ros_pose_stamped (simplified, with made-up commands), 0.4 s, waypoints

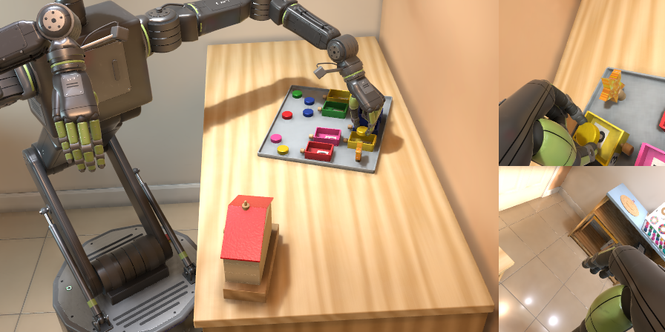R 472 -160 360, -1 0 -100, 94 -34 -1, 96, tips 15 -12 123, 21 106 124, 4 106 125, -13 107 122, -28 104 102. L 439 583 58, 0 0 -100, -100 -4 0, 13, tips 15 -28 124, 16 -66 125, 7 -45 63, -10 -43 55, -22 -41 51. Base. Camera 1395 -447 1000, -66 45 -61, 59 81 -4
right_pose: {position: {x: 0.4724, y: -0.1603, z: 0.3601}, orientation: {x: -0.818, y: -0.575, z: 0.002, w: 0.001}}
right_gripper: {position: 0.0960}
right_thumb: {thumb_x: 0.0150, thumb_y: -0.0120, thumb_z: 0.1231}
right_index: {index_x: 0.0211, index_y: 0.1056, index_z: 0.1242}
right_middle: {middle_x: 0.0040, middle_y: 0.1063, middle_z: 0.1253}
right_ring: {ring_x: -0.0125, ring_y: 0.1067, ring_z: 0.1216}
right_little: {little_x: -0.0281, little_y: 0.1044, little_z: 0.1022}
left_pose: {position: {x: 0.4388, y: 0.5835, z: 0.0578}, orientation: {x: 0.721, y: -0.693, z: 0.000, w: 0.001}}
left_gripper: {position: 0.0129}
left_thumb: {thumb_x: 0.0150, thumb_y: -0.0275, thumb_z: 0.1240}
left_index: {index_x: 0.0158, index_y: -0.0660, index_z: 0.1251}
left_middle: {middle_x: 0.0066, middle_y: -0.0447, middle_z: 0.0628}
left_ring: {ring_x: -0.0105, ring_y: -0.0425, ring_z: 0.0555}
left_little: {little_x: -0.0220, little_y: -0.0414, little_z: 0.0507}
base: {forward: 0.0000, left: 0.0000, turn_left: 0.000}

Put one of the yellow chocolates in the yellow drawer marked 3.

right_pose: {position: {x: 0.4717, y: -0.1600, z: 0.3604}, orientation: {x: -0.818, y: -0.575, z: 0.002, w: 0.002}}
left_pose: {position: {x: 0.4434, y: 0.5833, z: 0.0340}, orientation: {x: 0.712, y: -0.702, z: 0.002, w: -0.001}}
left_gripper: {position: 0.0000}
left_thumb: {thumb_x: 0.0166, thumb_y: -0.0410, thumb_z: 0.1209}
left_index: {index_x: 0.0172, index_y: -0.0543, index_z: 0.1220}
left_middle: {middle_x: 0.0066, middle_y: -0.0449, middle_z: 0.0635}
left_ring: {ring_x: -0.0098, ring_y: -0.0420, ring_z: 0.0558}
left_little: {little_x: -0.0215, little_y: -0.0414, little_z: 0.0506}
base: {forward: -0.0005, left: 0.0004, turn_left: 0.000}
